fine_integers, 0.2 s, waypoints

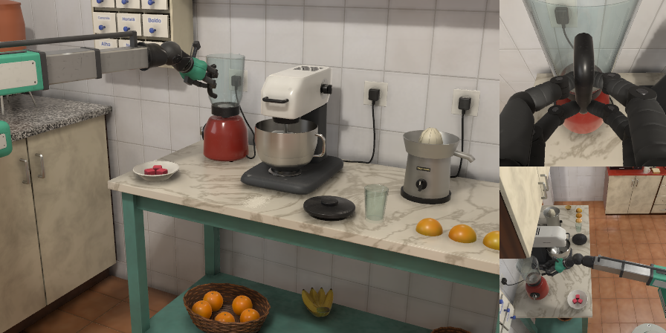R 256 953 300, 0 88 -48, 100 1 2, 1, tips 19 -8 145, 18 9 145, -18 12 145, -18 -11 144. Camera 1345 -744 658, -46 83 -31, 88 48 0
25628,95309,29986,-15541,-15858,-9440,87,1868,-763,14461,1842,924,14533,-1842,1162,14462,-1842,-1086,14448

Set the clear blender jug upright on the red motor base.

25601,95370,28478,-15535,-15821,-9471,0,1780,2044,12564,1942,-3352,10940,-1742,-3135,11361,-1742,3115,11347
